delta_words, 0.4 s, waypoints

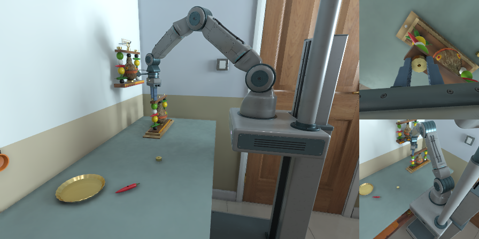R -155 200 1135, 0 100 0, -51 0 86, 25. Base. Camera 434, 0 28 96, 100 -1 0

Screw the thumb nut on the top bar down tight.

R right 1 up 1 cw 54 close 25 B500500500
